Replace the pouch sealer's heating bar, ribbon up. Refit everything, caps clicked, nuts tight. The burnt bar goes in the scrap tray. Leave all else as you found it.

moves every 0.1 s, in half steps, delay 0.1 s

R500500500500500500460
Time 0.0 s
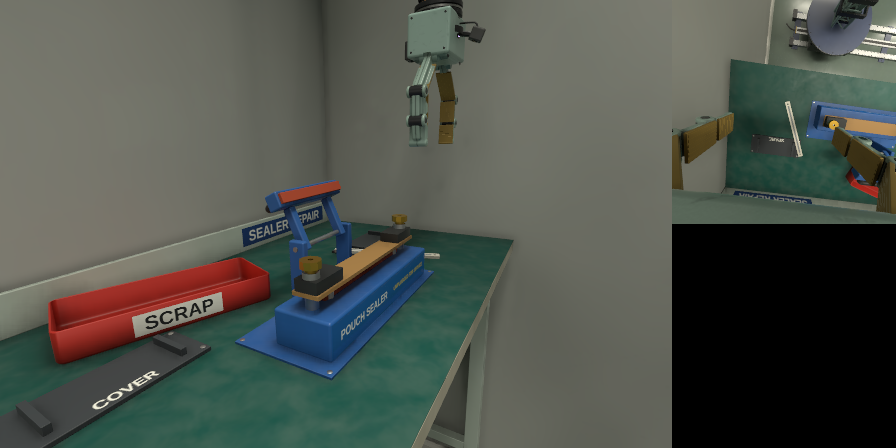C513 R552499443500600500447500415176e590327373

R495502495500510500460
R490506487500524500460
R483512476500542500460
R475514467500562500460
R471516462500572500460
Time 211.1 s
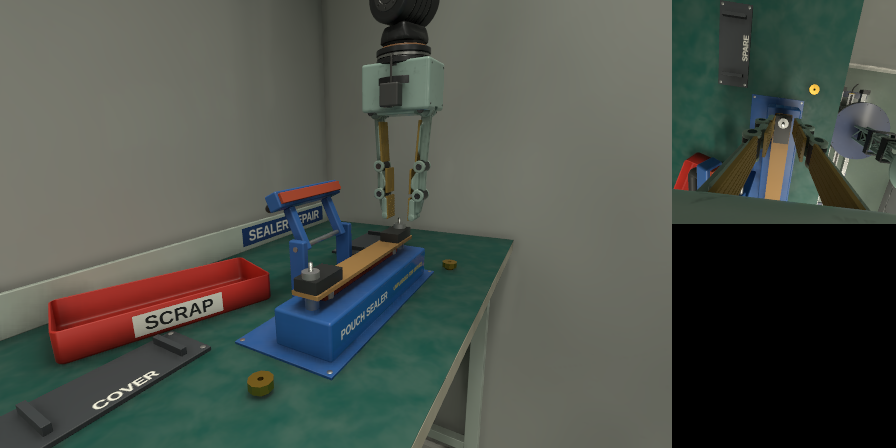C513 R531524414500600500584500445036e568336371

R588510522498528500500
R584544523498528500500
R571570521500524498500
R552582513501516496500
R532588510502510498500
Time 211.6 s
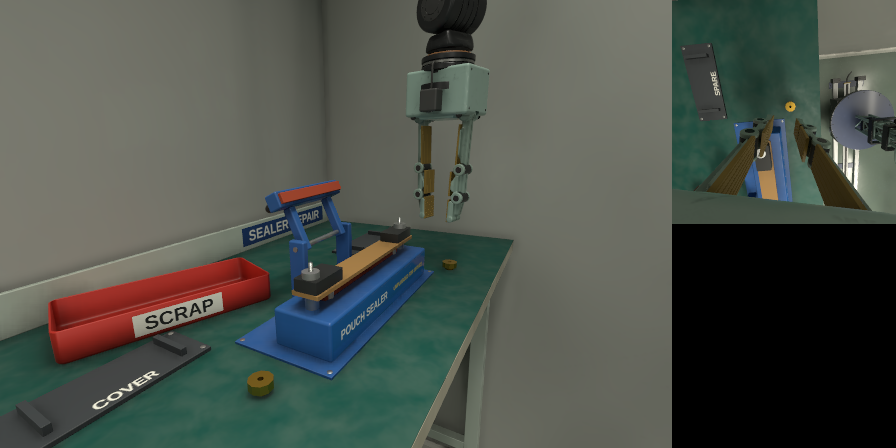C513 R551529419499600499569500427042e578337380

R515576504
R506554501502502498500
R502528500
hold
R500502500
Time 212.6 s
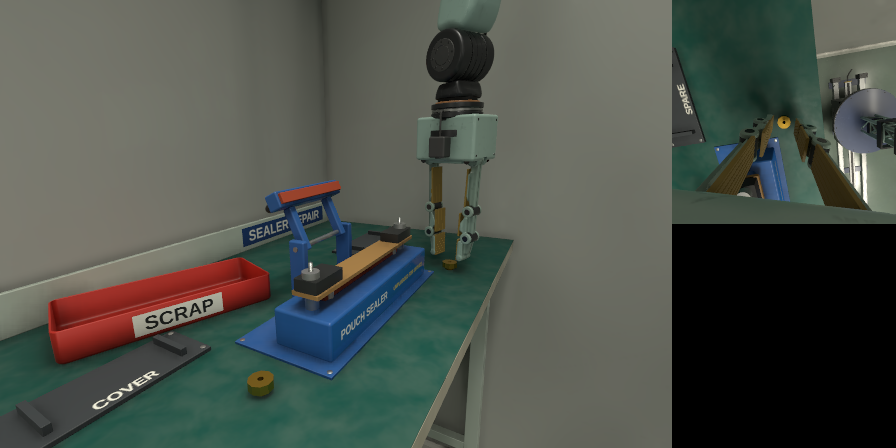C513 R556546420500600500565500424042e574348392

R500532500
R500524500
R500514500
hold
hold
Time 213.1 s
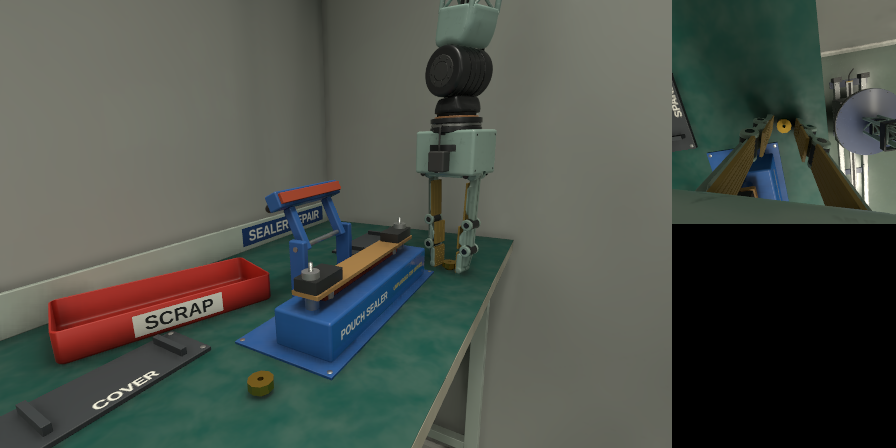C513 R556553421500600500565500424042e571354396

R500500500500500500460
R500502500500500500460
R500500500500500500460
R500500500500500500466
hold
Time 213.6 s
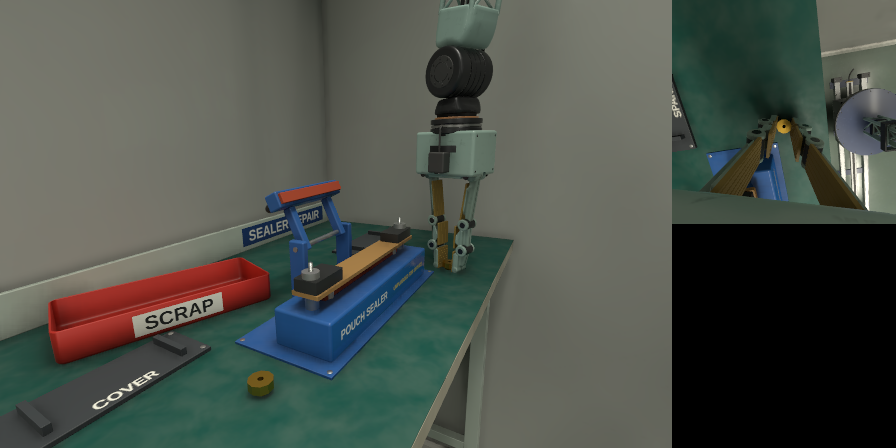C513 R556553420500600500565500424025e571354396

hold
R500496500
R500476500
R496450501500498500500
R486422504500494500500
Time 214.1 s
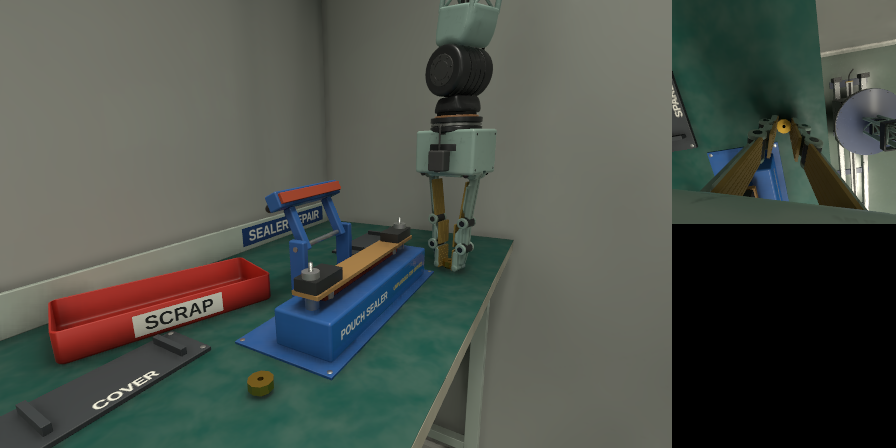C513 R556551421500600500565500424024e572352395

R471406506500488500500
R449408509498476498500
R426422508498466498500
R419438495498462498500
R424444476500462502500
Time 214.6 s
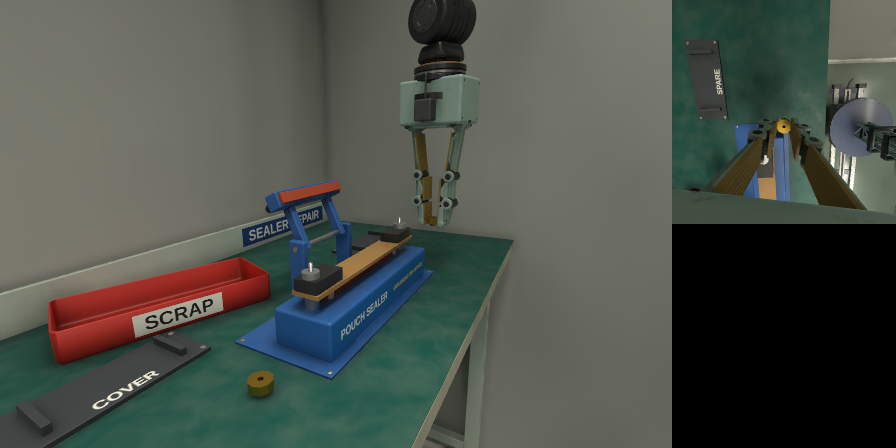C513 R546529422500600500577500436024e575338380

R434458461501464504500
R446476457500470502500
R465502468498482502500
R484522484498492502500
R497522496
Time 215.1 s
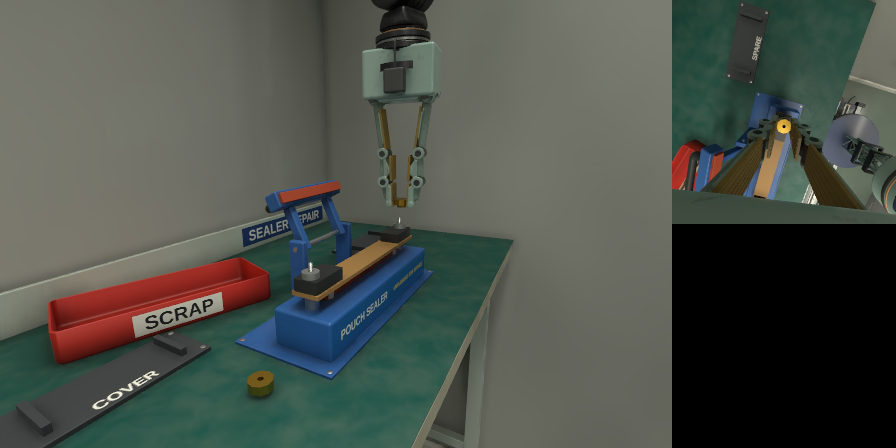C513 R530520414501600501592499460024e568334368

hold
hold
hold
hold
hold
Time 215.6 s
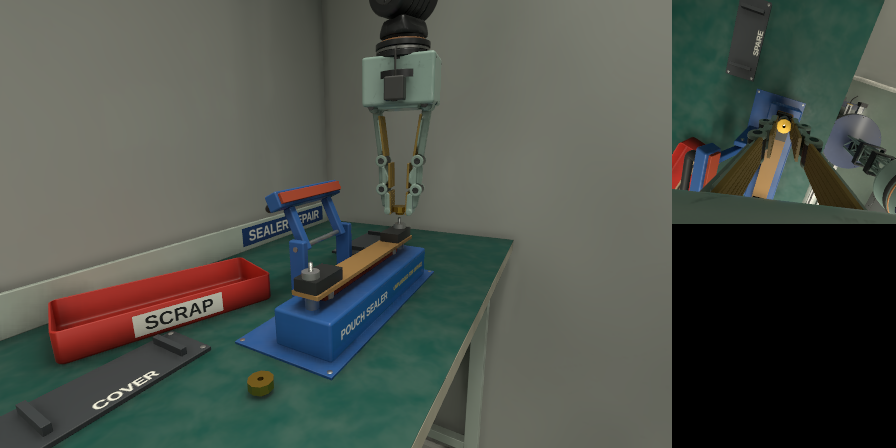C513 R530523413500600500592500461024e568335369

R500508500
R500514500
R498516500
R500514500
R500510500
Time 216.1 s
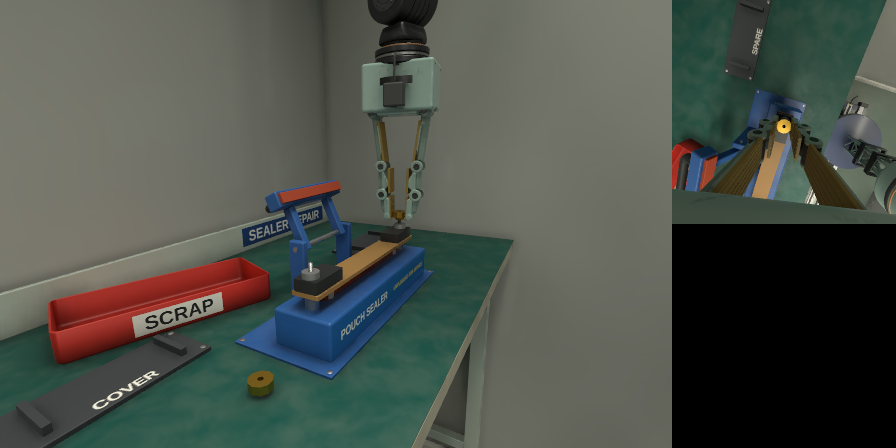C513 R529525413500600500592500461024e566337371

R500504500500504500500
R500502500500534500500
R500502500500566500500
R500502500500580500500
R500502500500582500500
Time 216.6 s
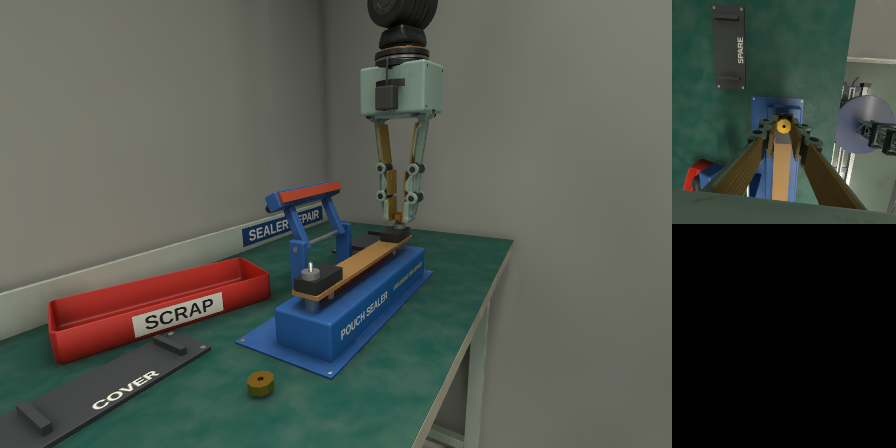C513 R529526413500600500575500434024e566337371

R500502500500582500500
R500502500500584500500
R500502500500584500500
R502500500500582500500
R502500500500582500500
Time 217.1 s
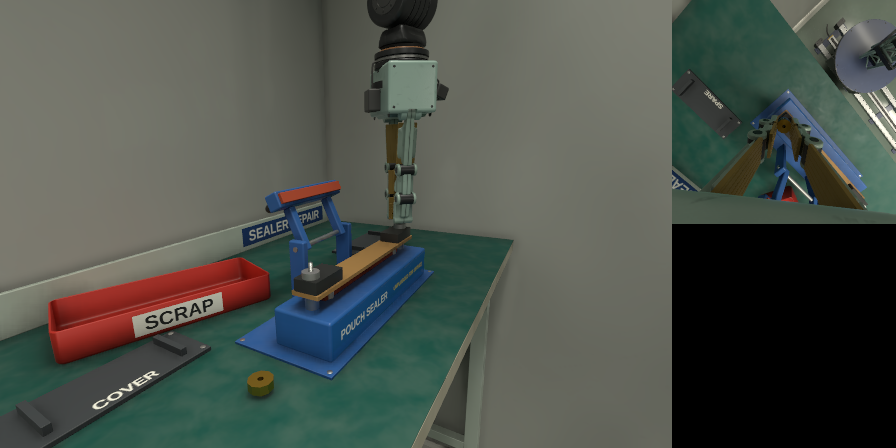C513 R529526413500600500507500400024e566337371

R502500500500582500500
R500500500500582500500
R502500500500584500500
R502500500500582500500
R502500500500582500500
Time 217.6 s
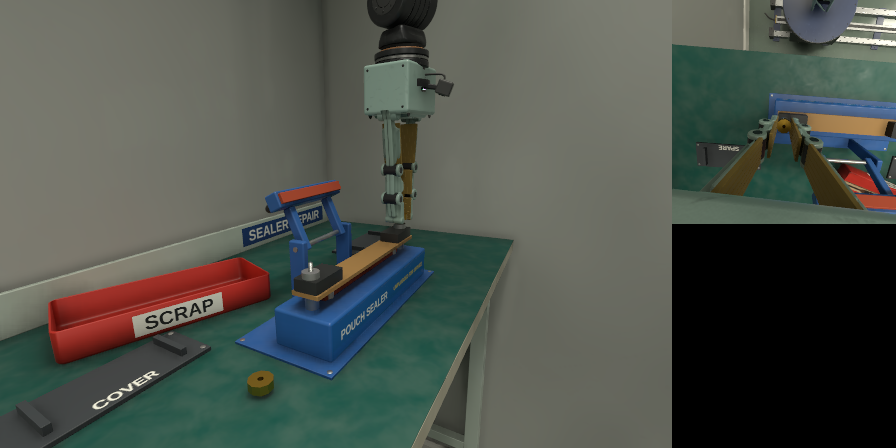C513 R529526413500600500435500424024e566337372

R500500500500582500500
R500500500500584500500
R502500500500584500500
R502500500500582500500
R500500500500582500500
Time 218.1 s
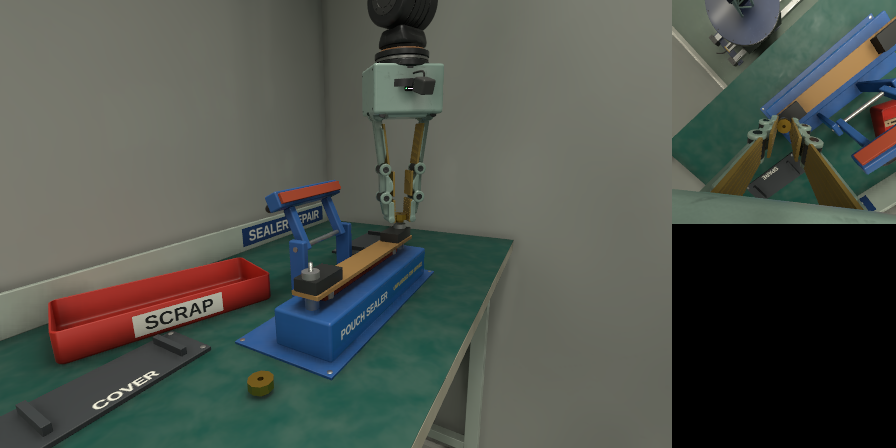C513 R529526413500600500400500491024e566337372

R500500498500582500500
R500500498500582500500
R500500500500582500500
R500500500500582500500
R500500500500582500500
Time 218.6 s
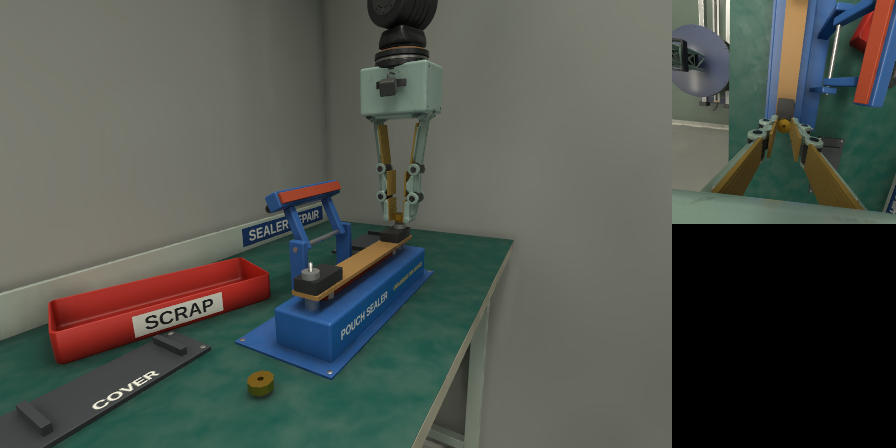C513 R530526413500600500422500562024e566337372

R500500498500582500500
R500500500500582500500
R500500500500582500500
R500500500500584500500
R500500500500584500500
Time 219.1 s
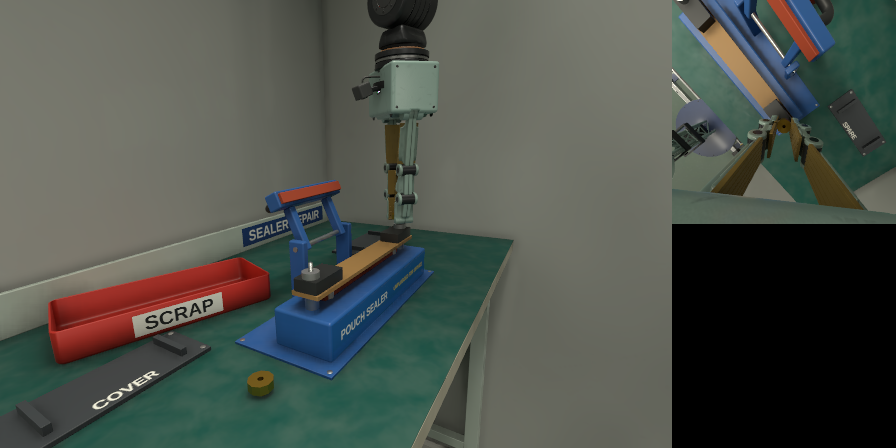C513 R530526413500600500487500599024e566337372

R500500500500582500500
R500500500500582500500
R500500500500580500500
R500500500500554500500
R500500500500522500500
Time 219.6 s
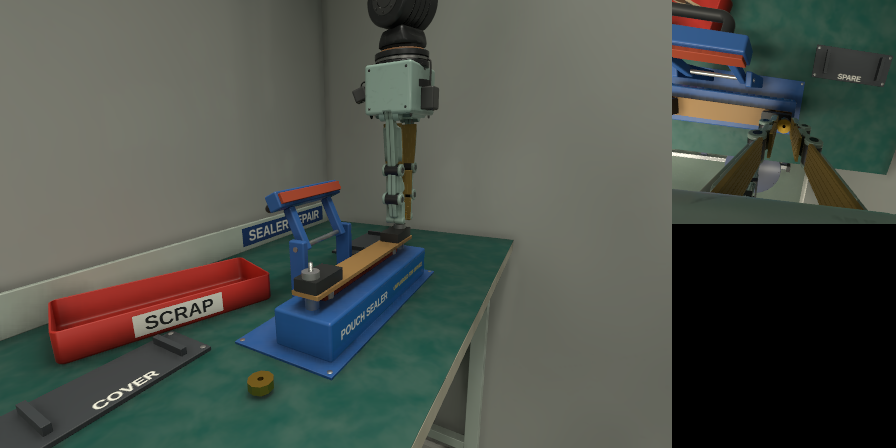C513 R530526413500600500558500582024e566337372

hold
hold
R500500500500500500511
hold
hold
hold
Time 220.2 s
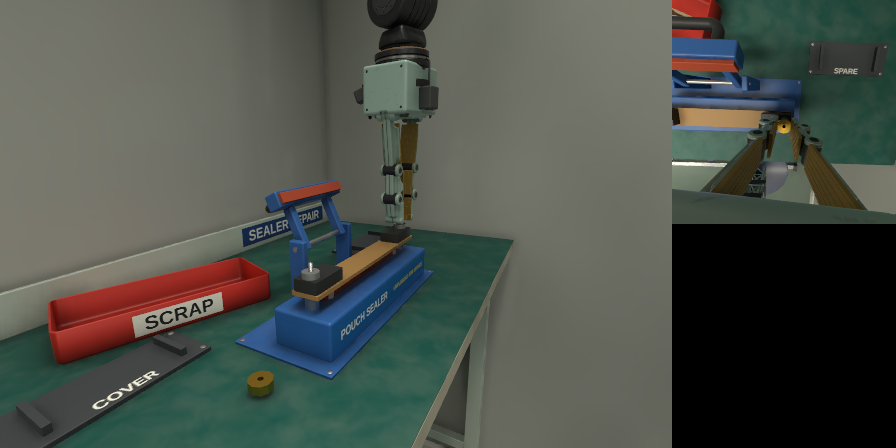C513 R530526413500600500562500579024e566337372

hold
hold
R500500500500488500500
R500500500500456500500
R500500500500428500500
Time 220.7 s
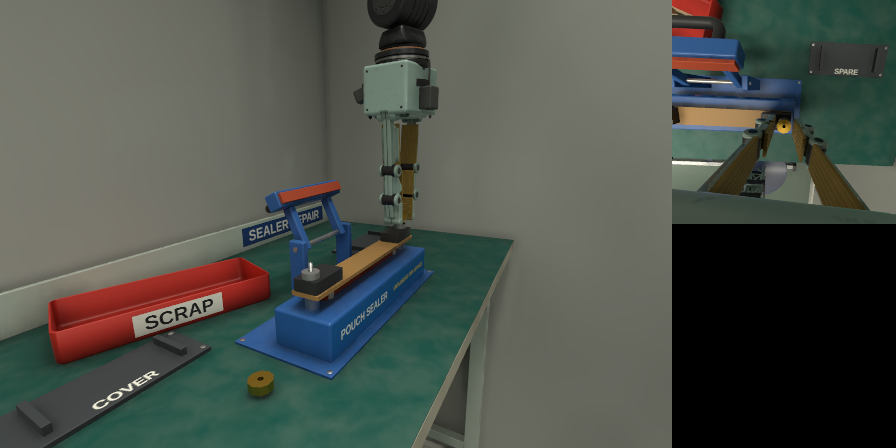C513 R530526413500600500559500581036e566337372

R500500500500418500500
R500500500500418500500
R500500500500418500500
R500500500500418500500
R500500500500418500500
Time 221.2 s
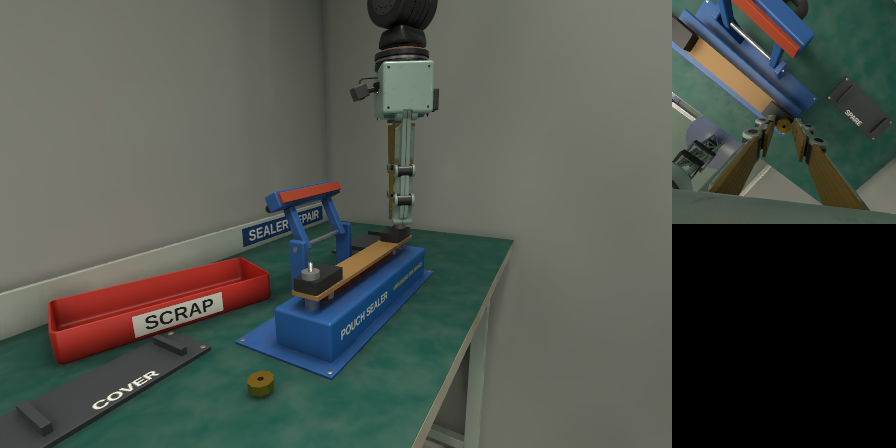C513 R530526413500600500491500600036e566337372

R500500500500420500500
R500500500500420500500
R500500500500418500500
R500500500500418500500
R500500500500420500500
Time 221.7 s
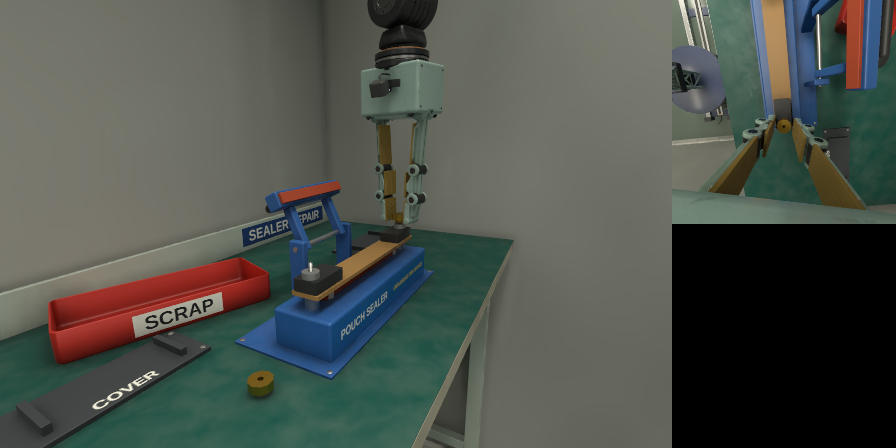C513 R530526413500600500425500566036e566337371

R500500500500420500500
R500500500500418500500
R500500500500418500500
R500500500500418500500
R500500500500418500500
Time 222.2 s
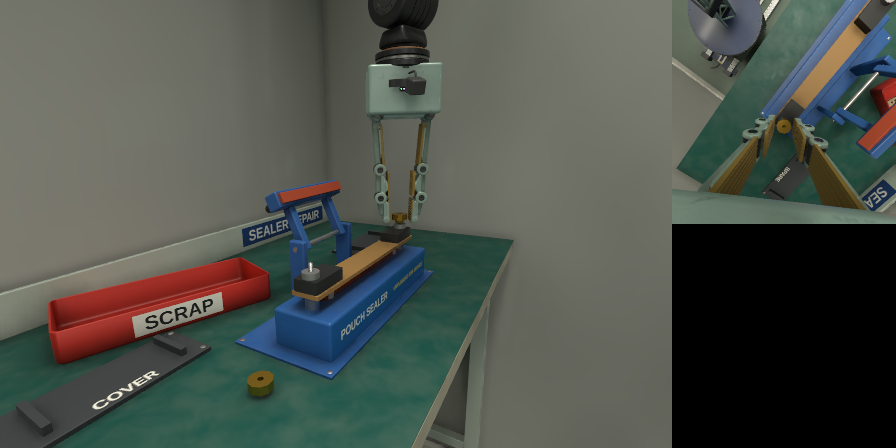C513 R529526413500600500400500496036e566337372

R500500500500418500500
R500500500500420500500
R500500500500420500500
R500500500500418500500
R500500500500418500500
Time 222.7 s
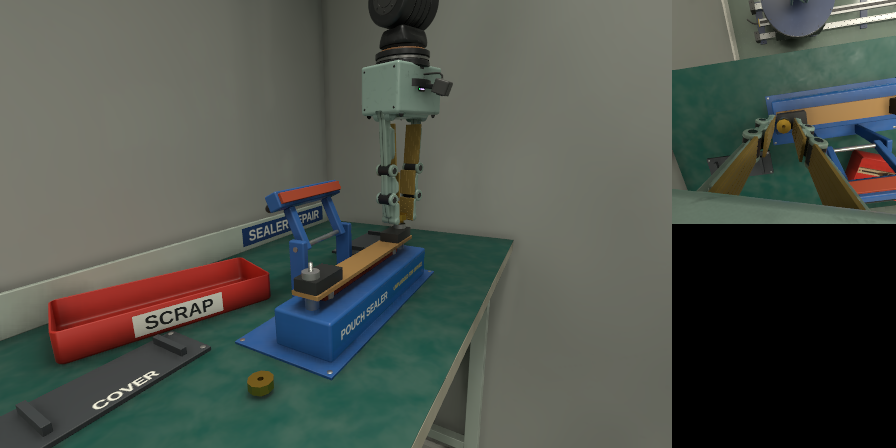C513 R529526413500600500431500428036e566337372

R500500500500418500500
R500500500500418500500
R500500500502418500500
R500500500502418500500
R500500500500420500500
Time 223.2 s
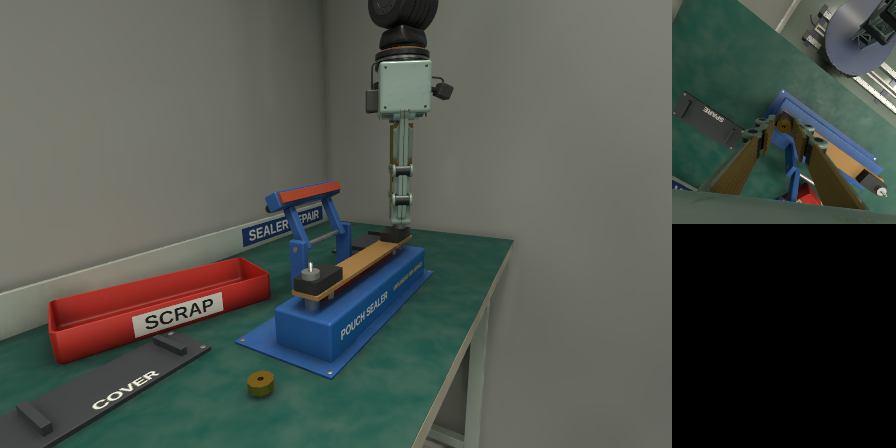C513 R529526413500600500500500400036e566337372

R500500500500420500500
R500500500500418500500
R500498500500418500500
R500500500500418500500
R502500500500420500500
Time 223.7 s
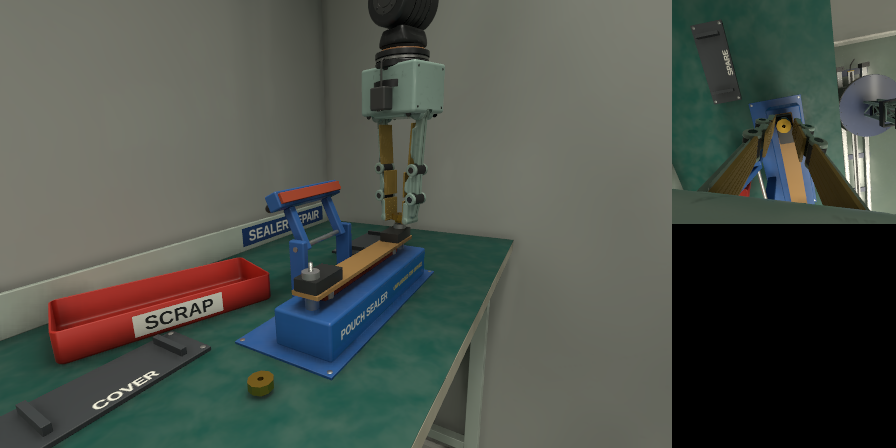C513 R529526413500600500569500428036e566337372

R500500500500420500500
R500500500500418500500
R500500500500418500500
R500500500500432500500
R500500500500462500500
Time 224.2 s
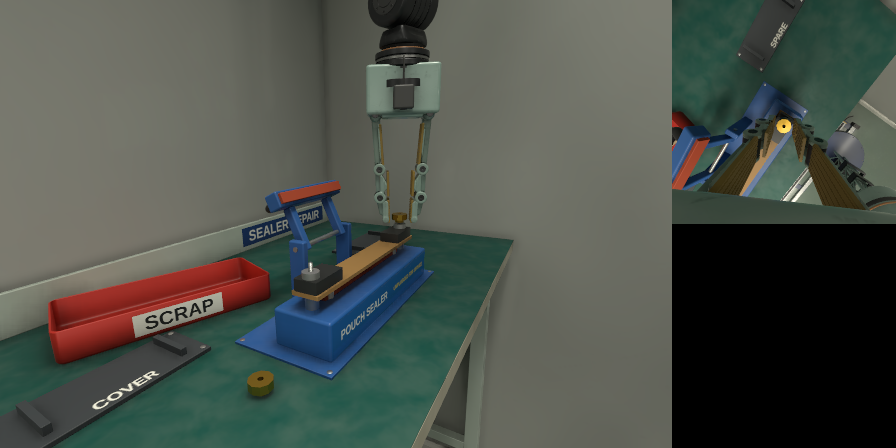C513 R530526413500600500600500496036e566337372

hold
hold
R500500500500502500464
hold
hold
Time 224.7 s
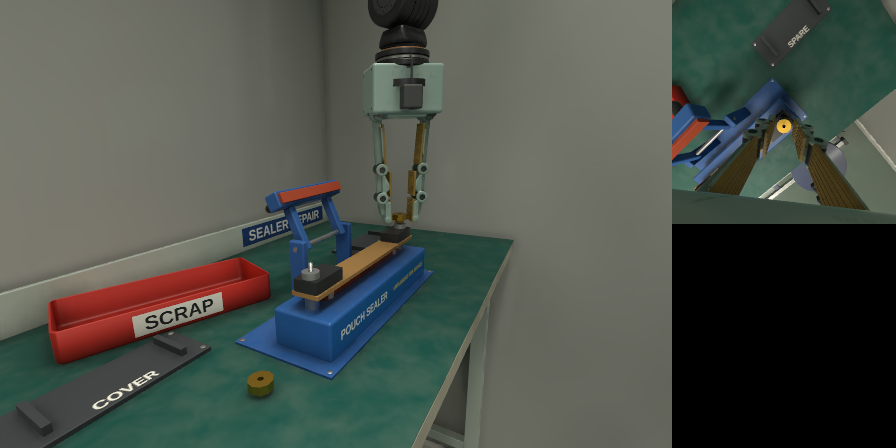C513 R530526413500600500599500512036e566337372

hold
hold
hold
R500500500500502500500
R500500500500528500500
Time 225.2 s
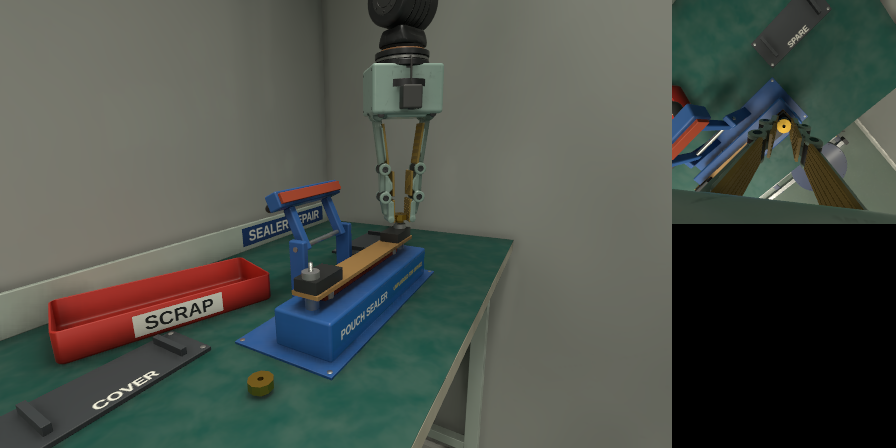C513 R530526413500600500599500512024e566337372

R500500500500560500500
R500500500500580500500
R500500500500584500500
R500500500500584500500
R500500500500584500500
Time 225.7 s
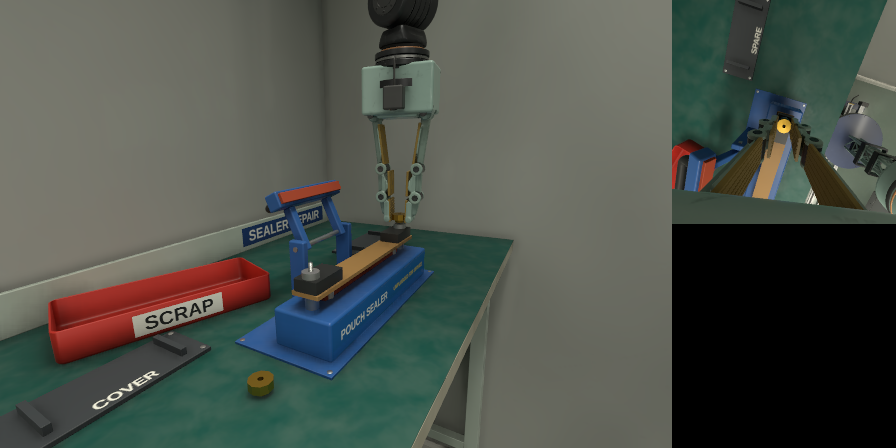C513 R529526413500600500588500453024e566337372

R500500500500582500500
R502500500500582500500
R502500500500584500500
R502500500500584500500
R502500500500584500500
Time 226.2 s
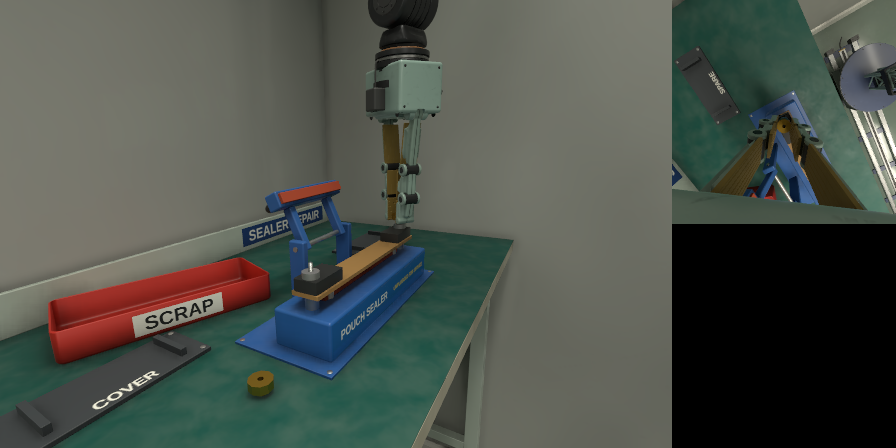C513 R529526413500600500530500404024e566337372

R502500500500584500500
R502500500500584500500
R502500500500582500500
R502500500500582500500
R502500500500584500500
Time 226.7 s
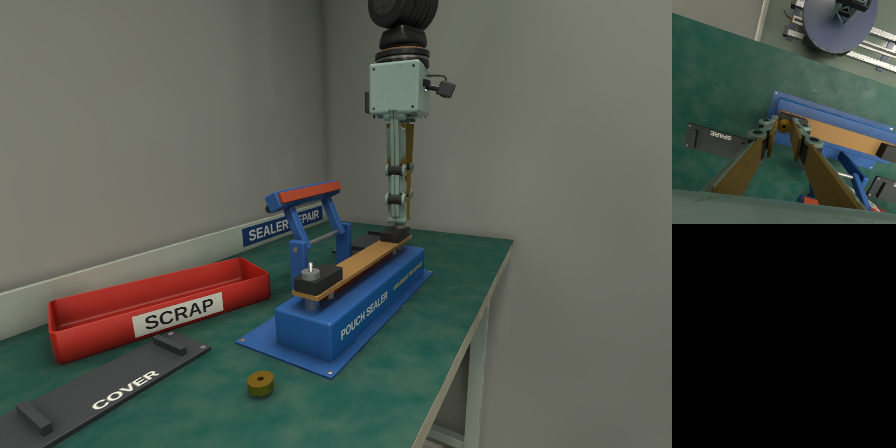C513 R529526413500600500454500411024e566337371

R502500500500584500500
R502500500500584500500
R502500498500582500500
R502500498500584500500
R502500498500584500500
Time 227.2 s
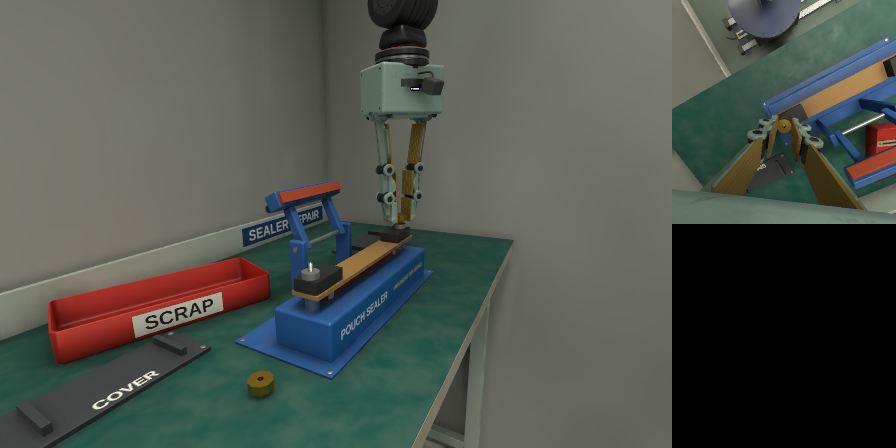C513 R529526413500600500405500469024e566337371

R502500500498584500500
R500500500500582500500
R500500498500582500500
R500500498500584500500
R500500500498584502500
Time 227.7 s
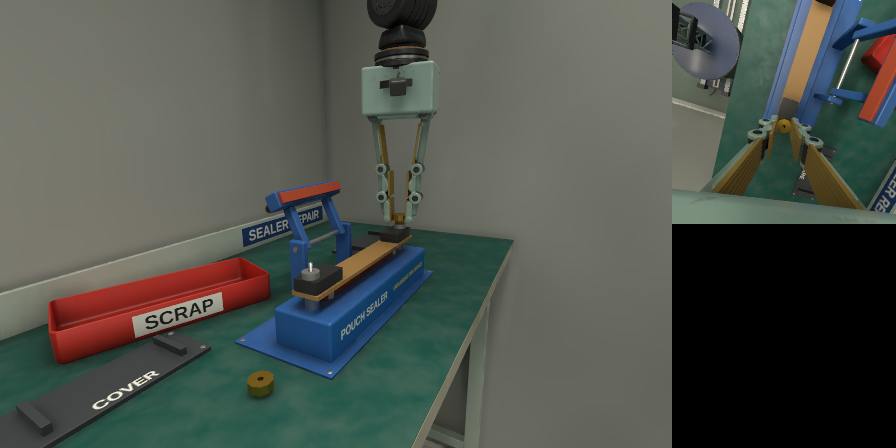C513 R530526413500600500411500545024e566337371

R500500500500584500500
R500500500500584500500
R500500498500584502500
R500500500500584502500
R500500500500584500500
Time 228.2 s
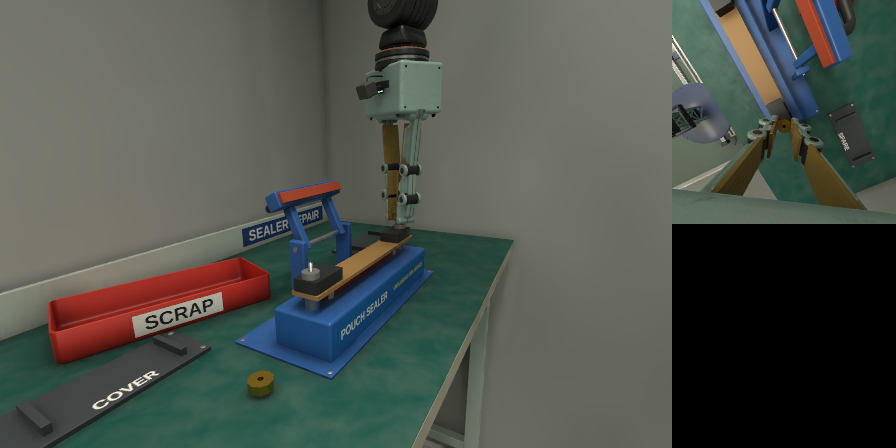C513 R530526413500600500469500595024e566337372

R500500500500582500500
R500500500500584500500
R500500500500584500500
R500500500500584500500
R500500500500562500500
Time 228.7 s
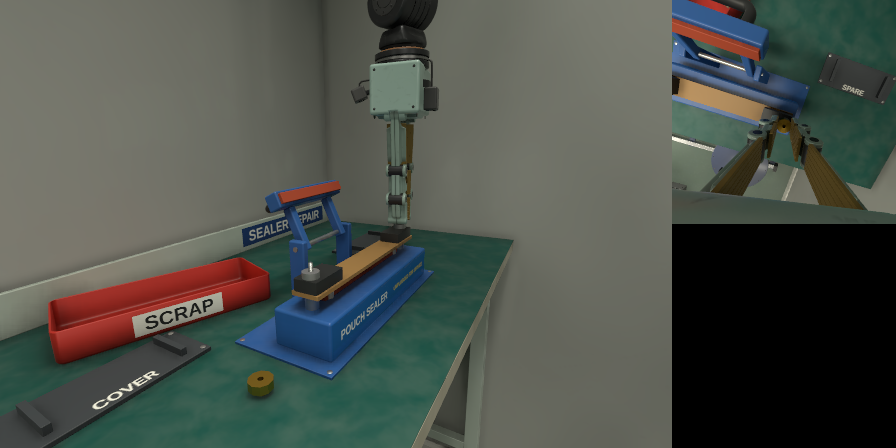C513 R530526413500600500545500589024e566337372

R500500500500528500500
hold
hold
R500500500500500500511
hold
hold
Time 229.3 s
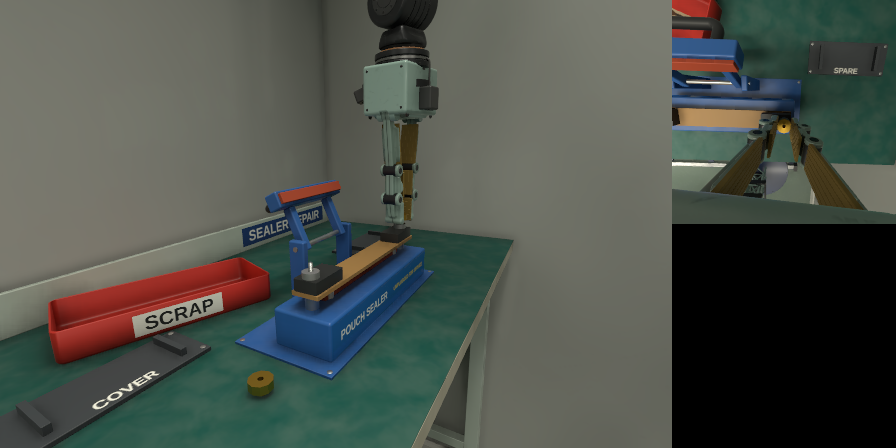C513 R530526413500600500562500578024e566337372

hold
hold
hold
R500500500500492500500
R500500500500462500500
R500500500500432500500
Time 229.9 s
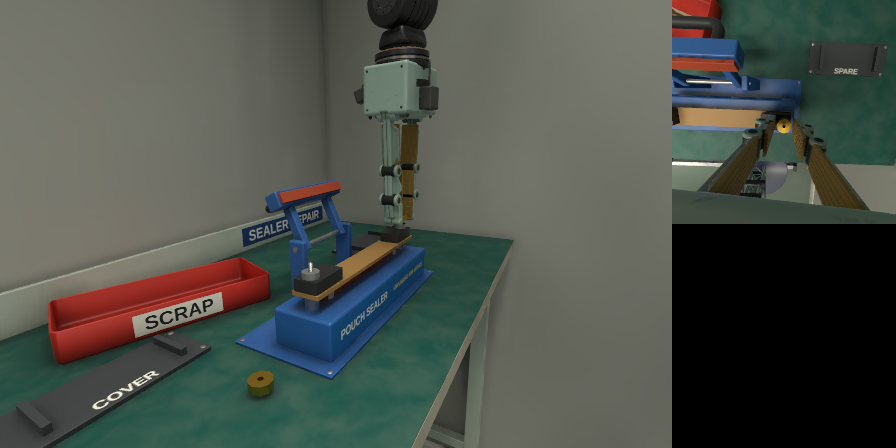C513 R530526413500600500560500580036e566337372

R500500500500420500500
R500500500500418500500
R500500500500418500500
R500500500500418500500
R500500500500418500500
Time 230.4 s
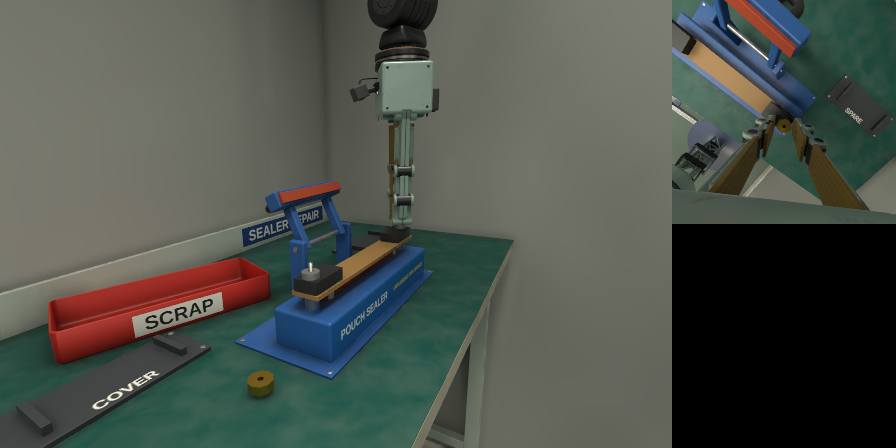C513 R530526413500600500494500600036e566337372

R500500500500420500500
R500500500500420500500
R500500500500418500500
R500500500500418500500
R500500500500420500500
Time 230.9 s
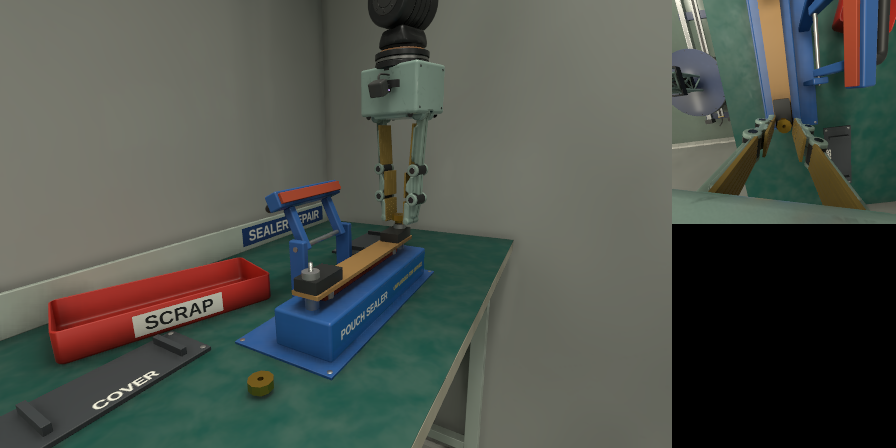C513 R530526413500600500427500568036e566337372

R500500500500418500500
R500500500500418500500
R500500500500420500500
R500500500500420500500
R500500500500418500500
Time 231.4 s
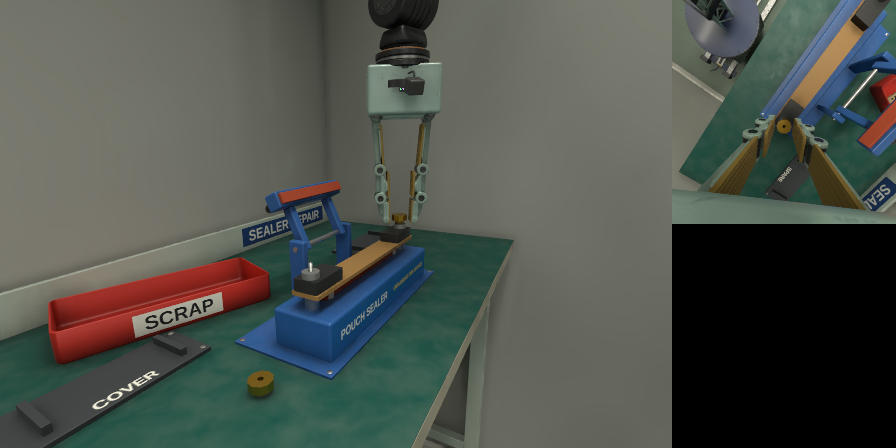C513 R530526413500600500400500499036e566337372

R500500500500418500500
R500500500500418500500
R500500500500418500500
R500500500500420500500
R500500500500420500500
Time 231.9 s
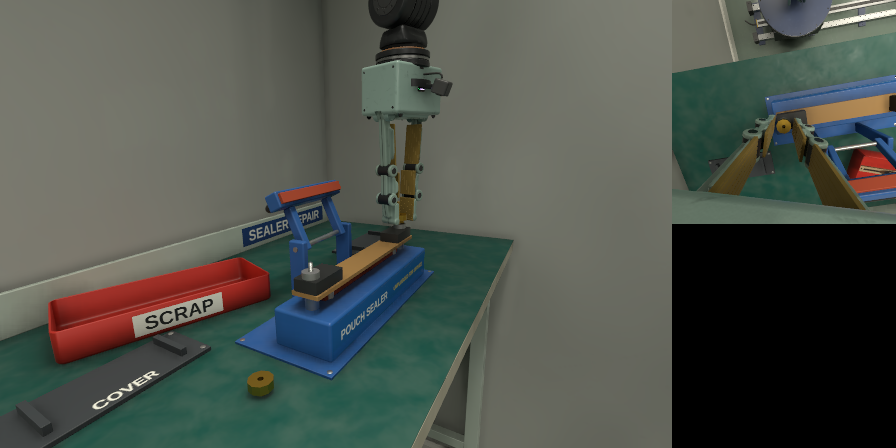C513 R529526413500600500429500430036e566337372

R500500500500418500500
R500500500502418500500
R500500500502418500500
R500500500500418500500
R500500500500420500500
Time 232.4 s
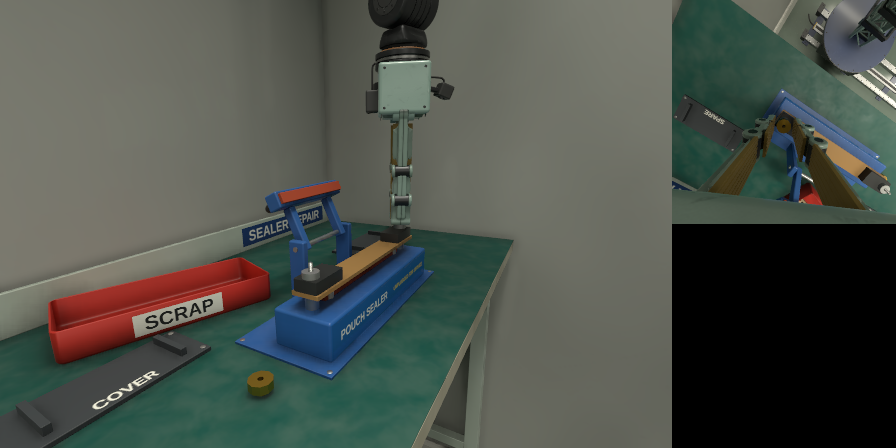C513 R529526413500600500497500400036e566337371

R500500500500420500500
R500500500500418500500
R500500500500418500500
R500500500500418500500
R500500500500418500500
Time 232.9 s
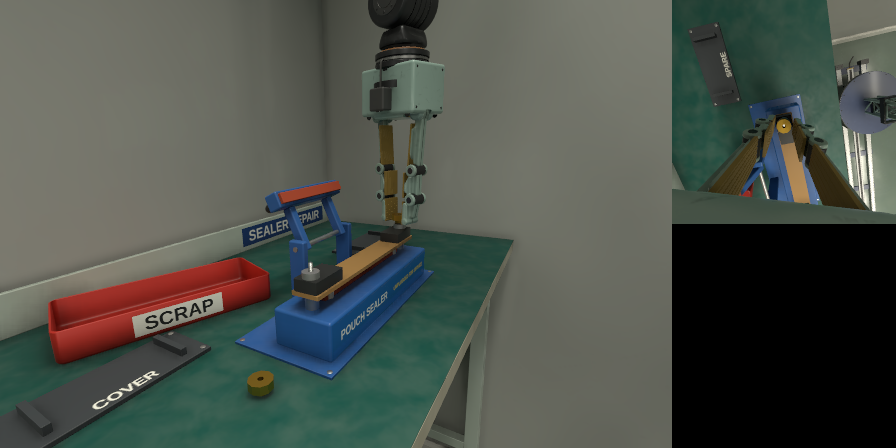C513 R529526413500600500567500426036e566337372

R500500500500420500500
R500500500500420500500
R500500500500418500500
R500500500500426500500
R500500500500456500500
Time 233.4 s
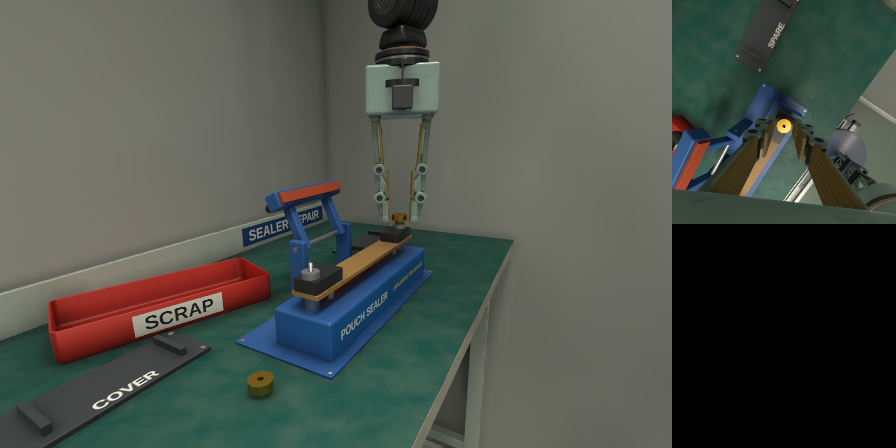C513 R529526413500600500600500493036e566337372

hold
hold
hold
R500500500500500500464
hold
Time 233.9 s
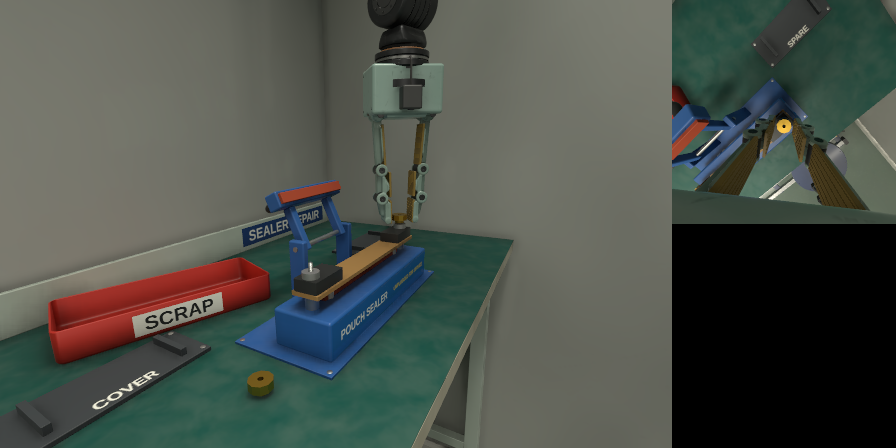C513 R529526413500600500599500512036e566337372

hold
hold
hold
R500500500500522500500
R500500500500556500500
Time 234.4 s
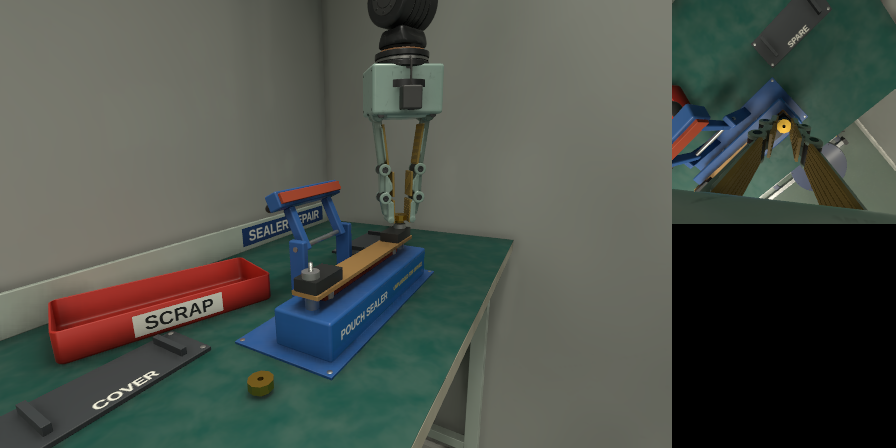C513 R529526413500600500599500511024e566337372

R500500500500578500500
R500500500500582500500
R500500500500582500500
R500500500500584500500
R500500500500584500500
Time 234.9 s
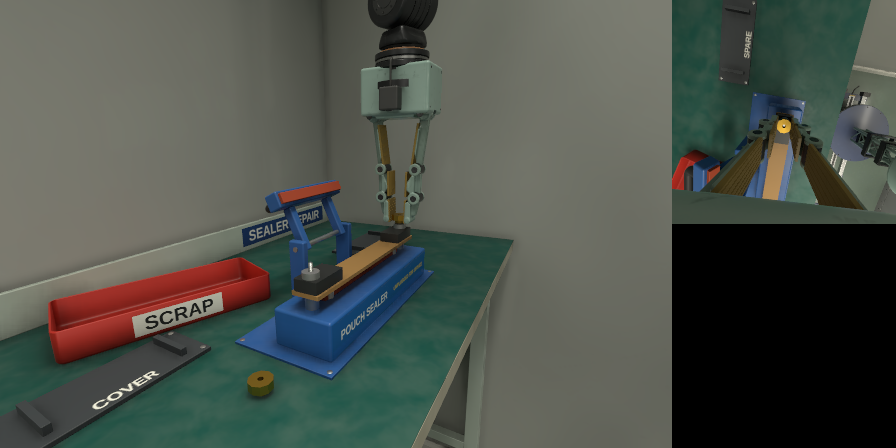C513 R529526413500600500582500443024e566337372

R500500500500584500500
R500500500500584500500
R500500500500582500500
R502500500500582500500
R502500500500584500500
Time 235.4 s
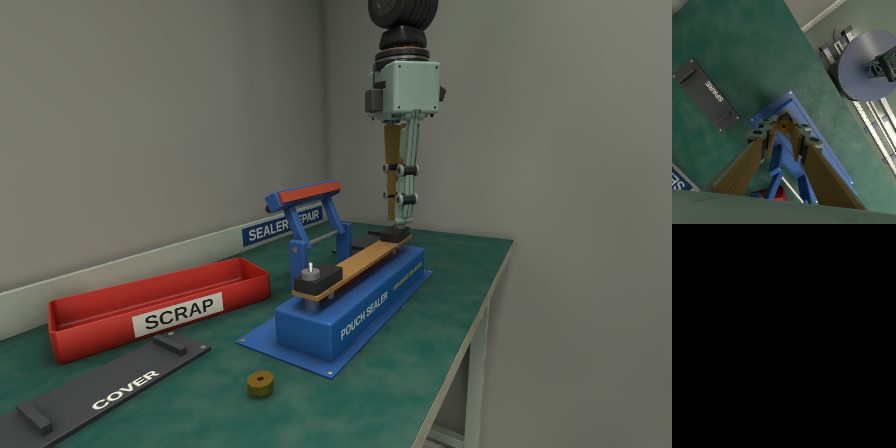C513 R529526413500600500518500402024e566337372

R502500500500584500500
R500500500500584500500
R500500500500584500500
R502500500500584500500
R502500500500584500500
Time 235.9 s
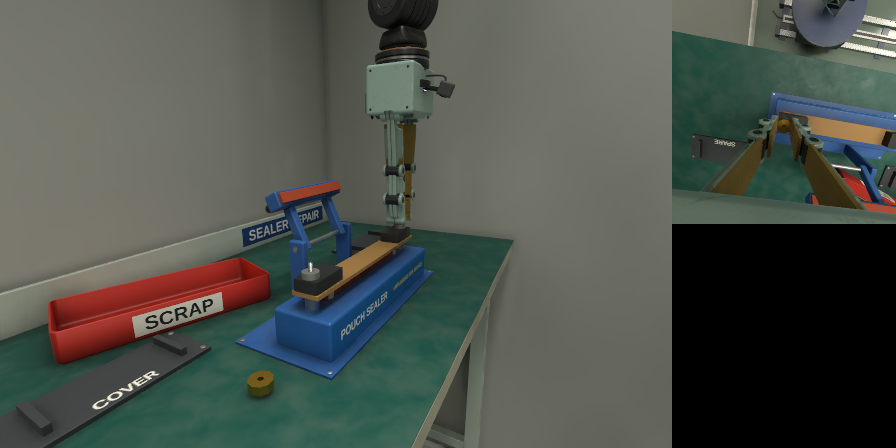C513 R529526413500600500443500418024e566337372

R502500500500582500500
R500500498500582500500
R500500498500584500500
R500500500500584500500
R502500500500584500500
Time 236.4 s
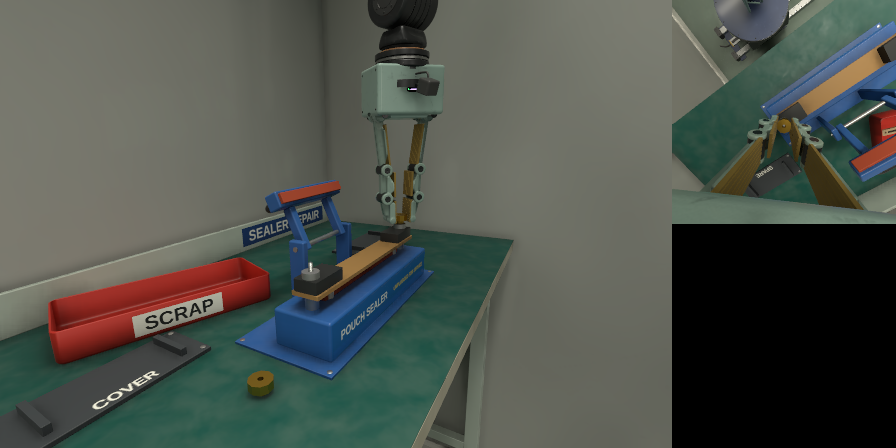C513 R529526413500600500402500482024e566337372

R502500500500584500500
R500500500500584500500
R500500498500582500500
R500500498500582500500
R500500500500584500500
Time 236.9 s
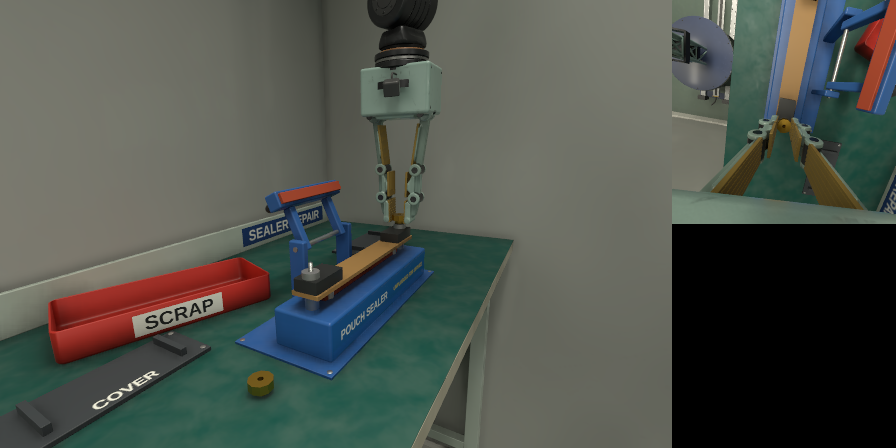C513 R530526413500600500417500556024e566337372

R500500500500584500500
R500500500500584500500
R500500500500584500500
R500500500500582500500
R500500500500582500500
